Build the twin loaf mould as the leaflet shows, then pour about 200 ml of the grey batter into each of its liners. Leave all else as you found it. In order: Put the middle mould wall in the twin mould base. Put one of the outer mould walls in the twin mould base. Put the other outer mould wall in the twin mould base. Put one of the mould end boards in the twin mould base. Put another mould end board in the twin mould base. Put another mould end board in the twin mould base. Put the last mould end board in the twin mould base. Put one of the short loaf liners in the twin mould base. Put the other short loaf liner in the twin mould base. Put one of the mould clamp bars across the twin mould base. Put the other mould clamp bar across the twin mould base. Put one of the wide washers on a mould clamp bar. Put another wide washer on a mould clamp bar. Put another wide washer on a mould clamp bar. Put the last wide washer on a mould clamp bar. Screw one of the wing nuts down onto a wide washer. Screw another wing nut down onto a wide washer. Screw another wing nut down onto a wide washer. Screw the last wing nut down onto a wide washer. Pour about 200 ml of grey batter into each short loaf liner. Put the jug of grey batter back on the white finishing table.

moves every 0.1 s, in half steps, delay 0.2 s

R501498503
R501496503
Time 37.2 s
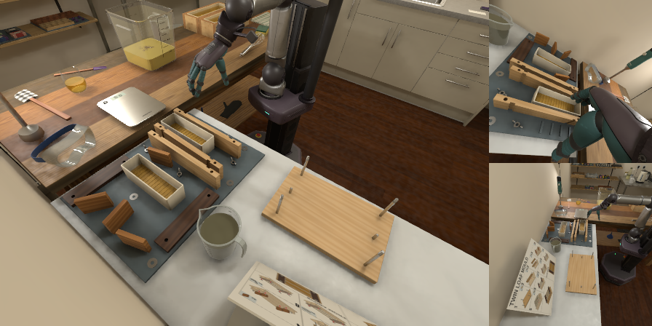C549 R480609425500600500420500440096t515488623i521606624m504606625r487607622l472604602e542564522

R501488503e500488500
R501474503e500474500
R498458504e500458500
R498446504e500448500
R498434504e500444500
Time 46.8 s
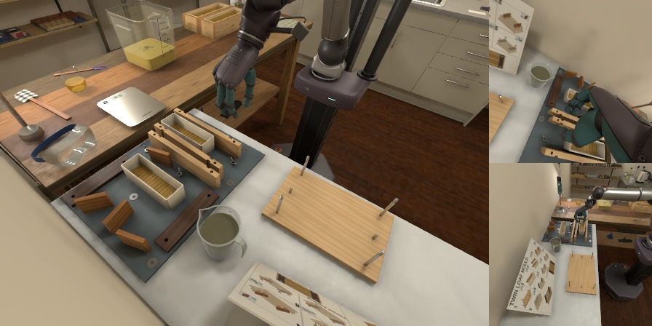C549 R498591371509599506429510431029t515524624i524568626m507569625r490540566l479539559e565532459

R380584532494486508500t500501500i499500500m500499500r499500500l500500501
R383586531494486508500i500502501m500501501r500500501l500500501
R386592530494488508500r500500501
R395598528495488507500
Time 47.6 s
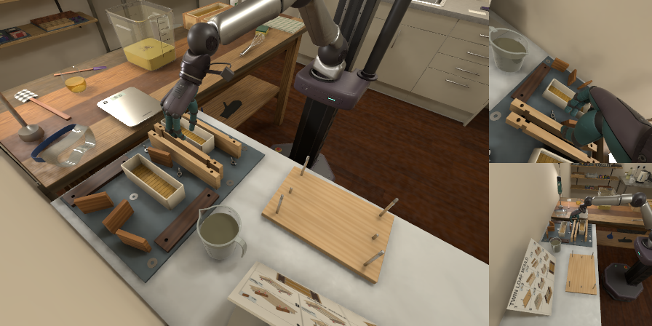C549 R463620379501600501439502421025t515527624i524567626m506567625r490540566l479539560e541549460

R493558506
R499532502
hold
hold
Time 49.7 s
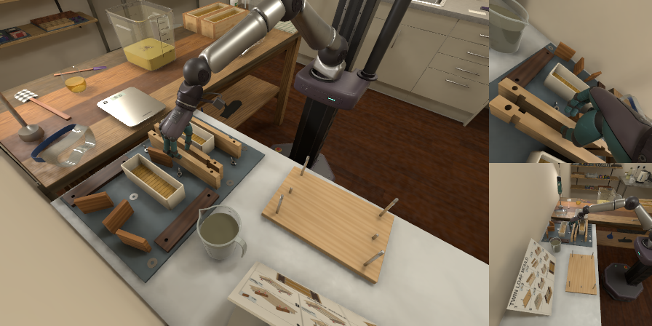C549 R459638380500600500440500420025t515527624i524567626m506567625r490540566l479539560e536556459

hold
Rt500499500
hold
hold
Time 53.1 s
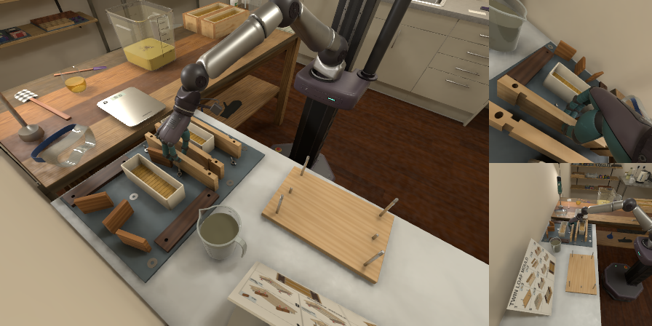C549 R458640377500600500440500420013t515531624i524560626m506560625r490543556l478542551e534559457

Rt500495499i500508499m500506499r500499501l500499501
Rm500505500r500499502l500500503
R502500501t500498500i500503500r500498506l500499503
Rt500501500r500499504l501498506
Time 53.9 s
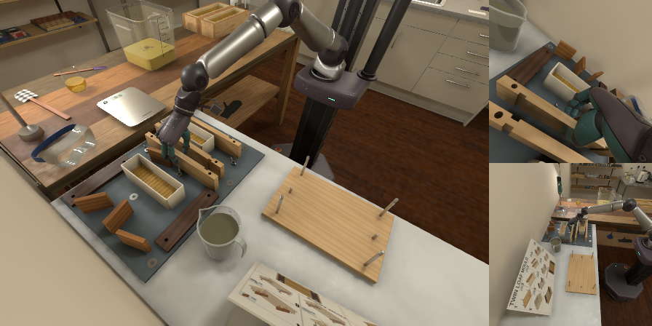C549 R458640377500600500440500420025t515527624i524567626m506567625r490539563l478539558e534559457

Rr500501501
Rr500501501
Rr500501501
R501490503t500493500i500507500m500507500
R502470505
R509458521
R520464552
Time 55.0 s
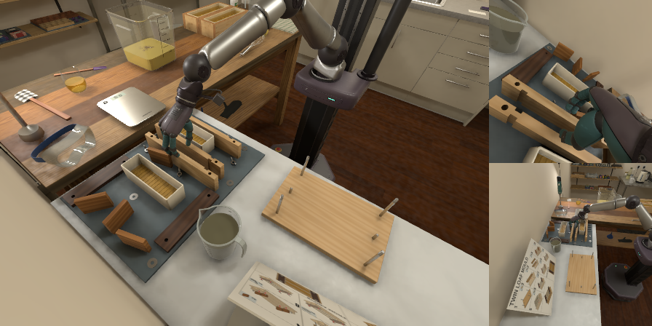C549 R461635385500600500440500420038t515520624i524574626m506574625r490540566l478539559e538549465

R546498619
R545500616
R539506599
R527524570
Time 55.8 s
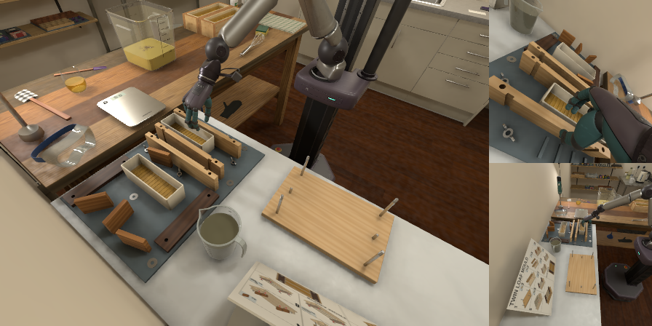C549 R471639414500600500441500420039t515520624i524574626m506574625r490540566l478539559e542538485

R508516512
R510504513
R511500515
R513500516
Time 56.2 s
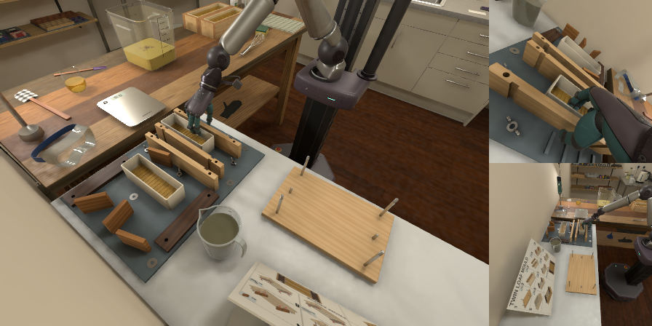C549 R472644415500600500441500419039t515520624i524574626m506574625r490540566l478539559e540540485

R512498514i500499499
R508492508m500498500
R503482503i500498500
R502468501i500498500
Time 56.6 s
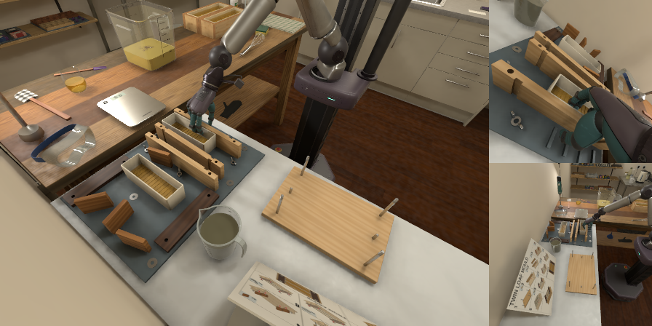C549 R473644417500600500441500419040t515520624i524575625m507575625r490540566l478539559e541539487

R500456500
R502450501
R502456501
R502468501i500501500
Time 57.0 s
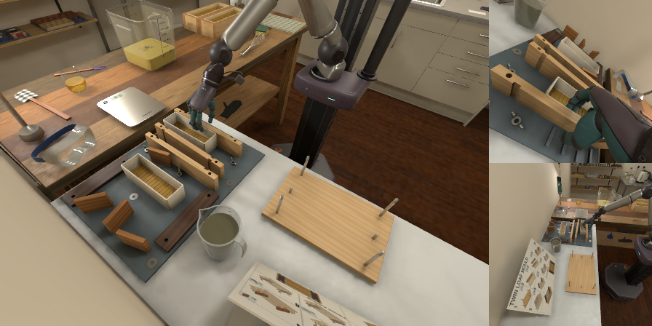C549 R473640417500600500441500419038t515520624i524573625m506573626r490540566l478539559e543536487

Ri500501500m500501500
hold
hold
hold
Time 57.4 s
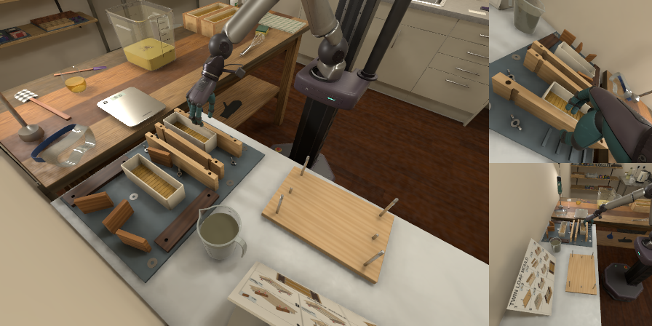C549 R473635417500600500441500419038t515520624i524574625m506573625r490540566l478539559e545535487

R492492484t500503500i500497500m500496500
R483490463t500504500i500496500m500495500
R470490431500502500500t500504500i500496500m500495500
R462494410t500504500i500496500m500497500
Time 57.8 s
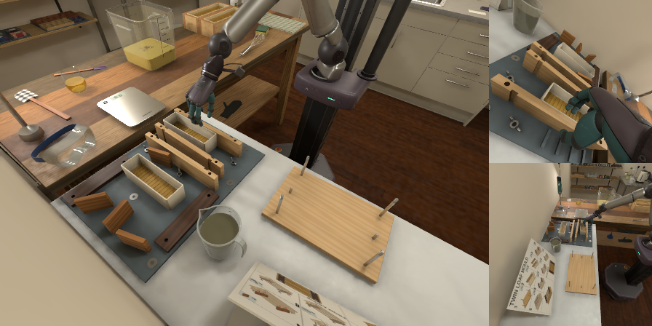C549 R472634415500600500441500420034t515522624i524571625m506571626r490540566l478539559e545535486

R456496397t500501500i500499500
R455498395500502500500t501506499i500497500m500496499r500500499l501500499
R462498410t500502500i500499500m500498499r500500501l501500500
R469498429499502502500t501508498i499496499m500496498r500500499l500500499
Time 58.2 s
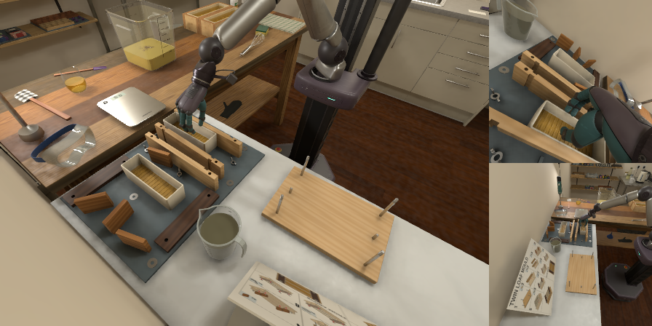C549 R466634401501600500440501420027t515526624i524568625m506567625r490540565l479539559e541542474

R482498456499502502500t500499500i500501500m500502500r500500501l500500501
Rt500498501i500501500m500502501
hold
hold
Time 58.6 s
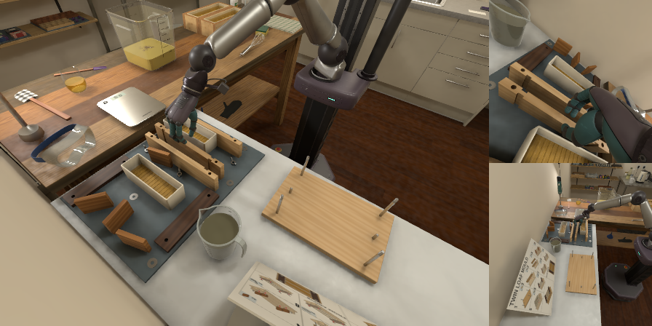C549 R462634392500600500439500421022t516529623i523566625m506566624r490540566l479539559e539546468

hold
R502510501
R502522501
R502534501
R499538502
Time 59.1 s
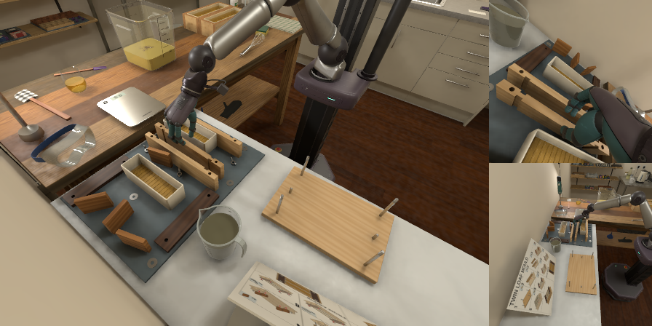C549 R462634391500600500439500421025t515527624i523567625m506567625r490540566l479539560e538548467

R501530503
hold
hold
hold
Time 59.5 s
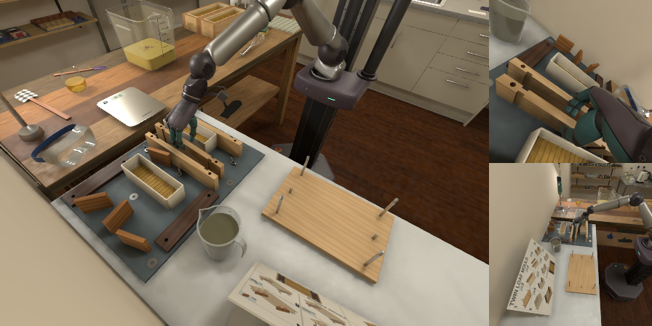C549 R461640391500600500439500421025t515527624i523567625m506567625r490540566l479539560e537549466

hold
Rt500505500i500496500m500495500
hold
Rt500505500m500495500
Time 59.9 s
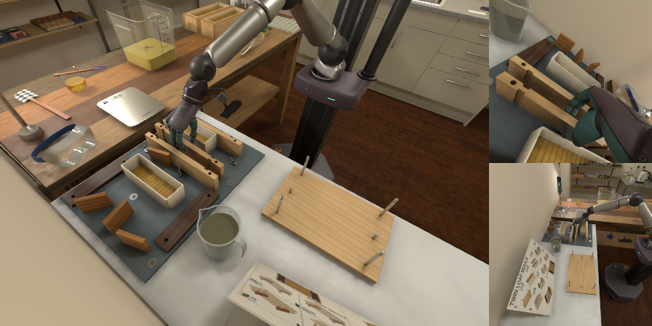C549 R461640391500600500439500421023t515528624i523566625m506566625r490540566l479539560e536550466

Rt500505500i500496500m500495500
Rt499500500m500499500
Ri500496500m500500499
Rt500506498i500500499m500497498r500500499
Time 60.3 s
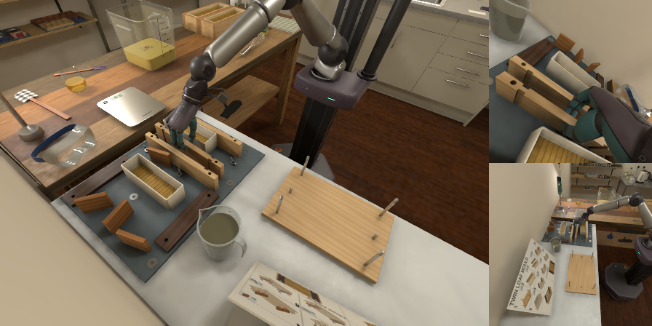C549 R461640391500600500439500421015t515531625i524562625m507562626r490540566l479539560e536550466

Rt501514496i499497499m499493498r500500497l500500498
Rt502519494i499494498m499491497
Ri499493498m499490496r500500497l501500497
Rr500500497
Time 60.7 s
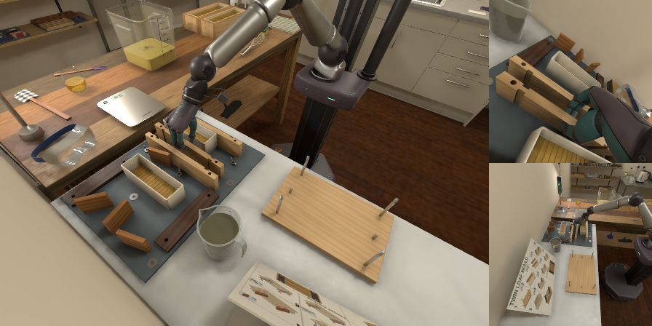C549 R461640391500600500439500421013t515533624i523562625m506561625r490540564l478539558e536550466

R500490500r500500497l501501498
R500482500r500500497l501500498
R500470500r500500497l500500498
R502466501
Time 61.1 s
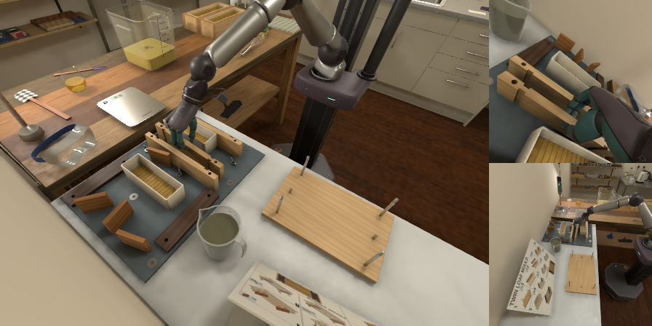C549 R461640391500600500439500421013t515533624i523562625m506561625r490540561l479540555e537549466

R502472501r500501497l500500498
R502480501
hold
Rr499501499l500501499
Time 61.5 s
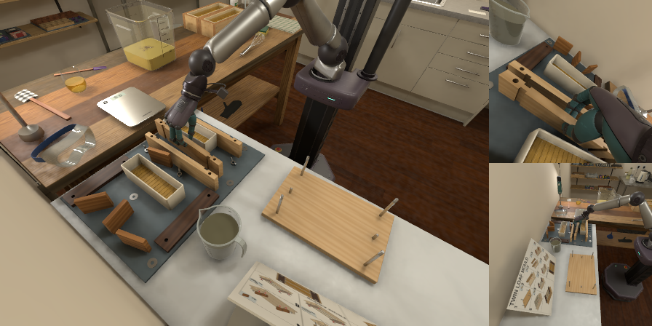C549 R461636391500600500439500421013t516533624i523562625m506561625r491541557l479540553e538548467

hold
hold
R504466502r500502499l500501499
R506432500
R515394495
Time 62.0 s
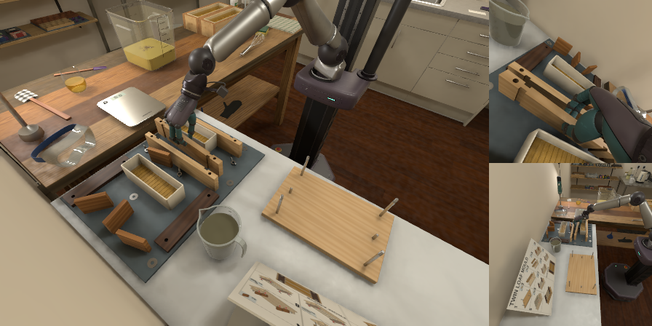C549 R461635391500600500439500421013t516533624i523562625m506561625r490541557l478541552e538548467

R529376488
R554376475
R579388461500498500500
R605416451
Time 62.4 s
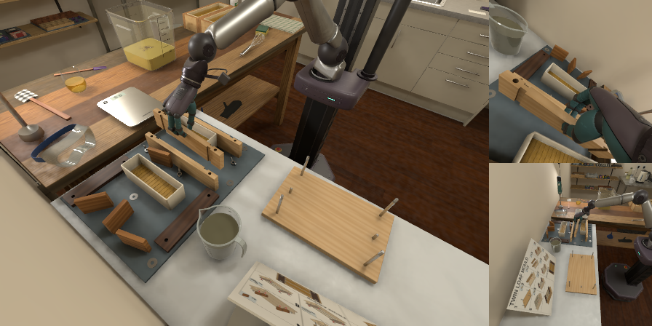C549 R464620390500600500439500421013t516533624i523562625m506561625r490543556l478541551e544541468

R620444442500496500500
R630468437
R634484434500496500500
R635492435
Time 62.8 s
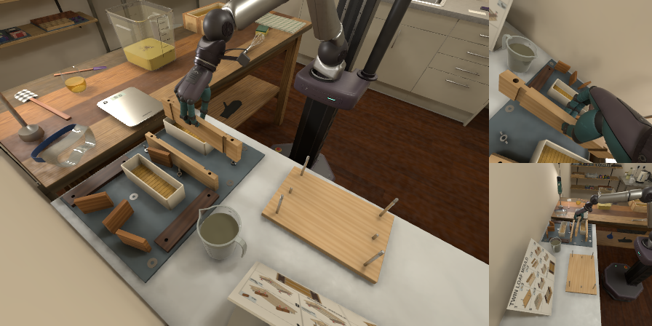C549 R479608382500600500440500420013t516533624i523562625m506561625r490543556l478541551e556534466

R635496435500496500500
R637496436500496500500
R638498434
R636496433500496500500t500517495i499493498
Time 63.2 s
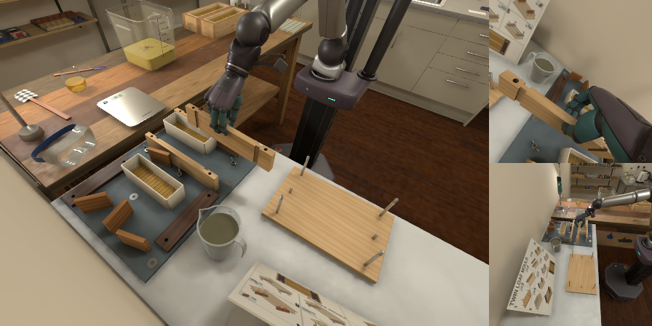C549 R498607373500600500441500419013t516533624i523562625m506561625r490543556l478541551e564530464

R636498433
R635496435500496500500
R635498435500496500500
R635496435
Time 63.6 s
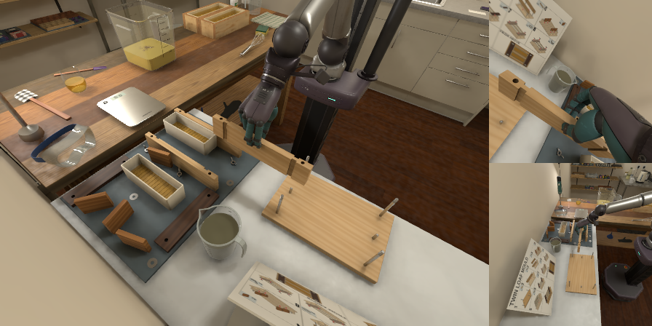C549 R519607362500600500443500418013t515533624i523562625m506561625r490543556l478541551e574528460

R635496435498496499500
R635498435498496499500
R635502435
R630514437499496502500
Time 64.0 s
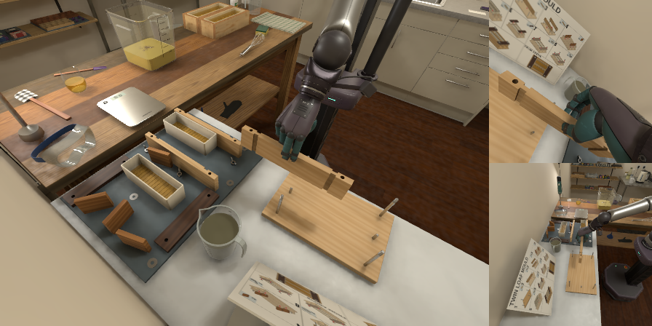C549 R543607350500600500445500417013t515533625i523562625m506561625r490543556l478541551e585529454

R622528441
R600546453
R577558465498498499500
R552572479
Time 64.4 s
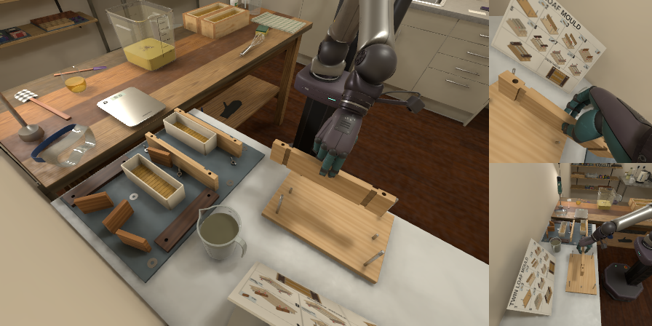C549 R563610339499600500446499416013t515533625i523562625m506561625r490543556l478541551e593532447

R533580488
R519578495
R509572499
R504548502
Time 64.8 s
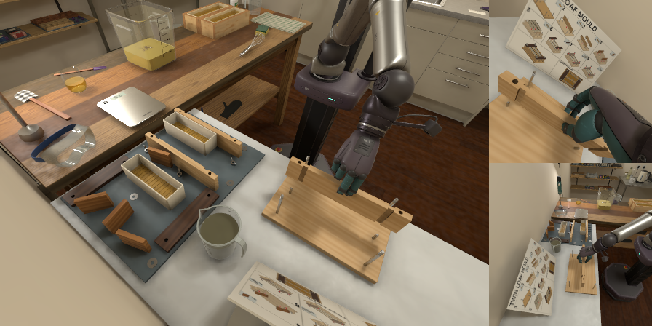C549 R571621335500600499447499415013t515533625i523562625m506561625r490543556l478541551e596536441

R501526503
hold
hold
hold
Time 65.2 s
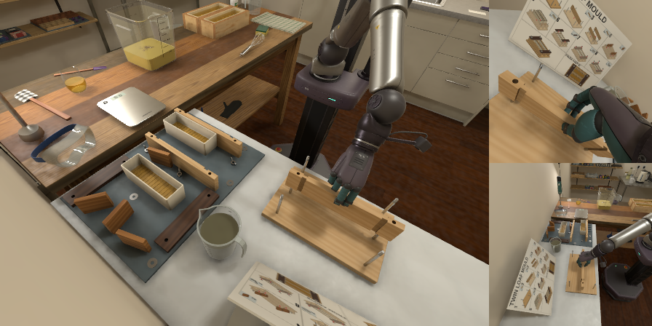C549 R572629335500600499447499415013t515533625i523562625m506561625r490543556l478541551e597538439

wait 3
R498496504
hold
hold
R494498504503500499500
R491502505
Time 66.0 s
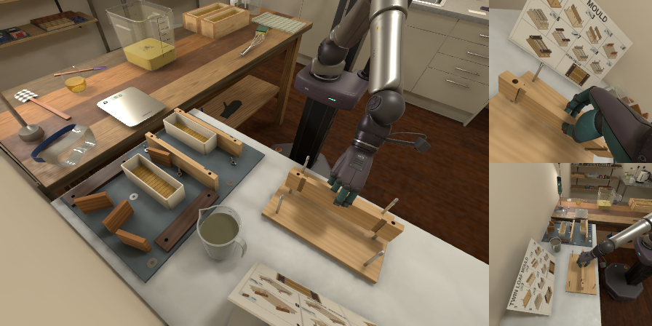C549 R572629335500600499447499415013t515533625i523562625m506561625r490543556l478541551e597538439

R491504505503500499500
R494504504
R497504501
R498504499
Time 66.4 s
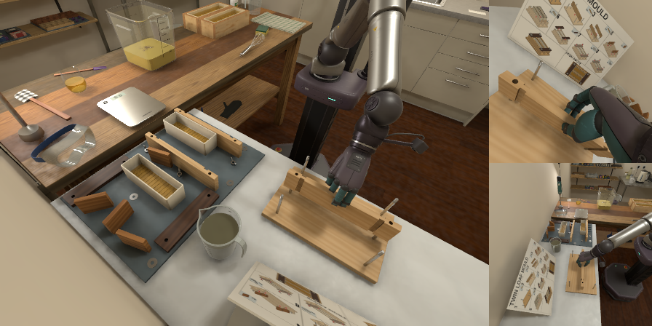C549 R571630335500600501447501415013t515533625i523562625m506561625r490543556l478541551e596538439

R498504499
R499502502
R500500506
R502500510
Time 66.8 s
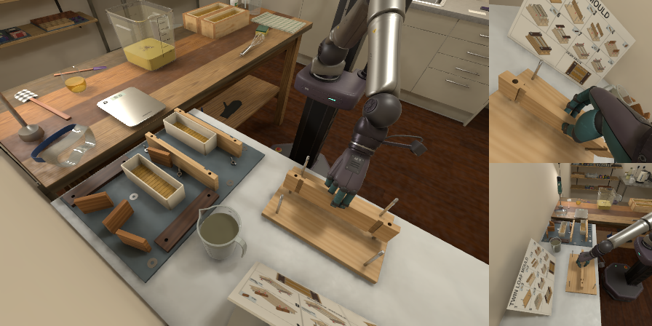C549 R571631335500600501447501415013t515533625i523562625m506561625r490543556l478541551e596539438

hold
R501500507
R499502502
R497504501
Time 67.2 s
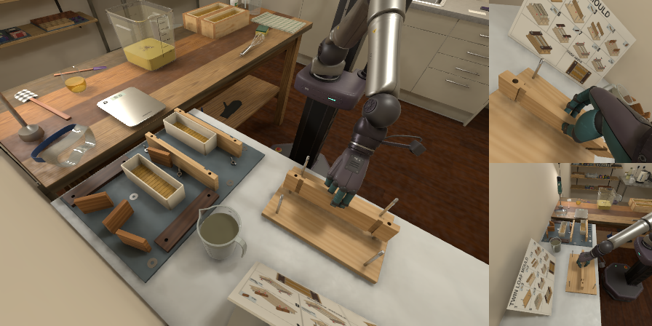C549 R571632336500600501447501415013t515533625i523562625m506561625r490543556l478541551e596538438

hold
hold
hold
R499510502
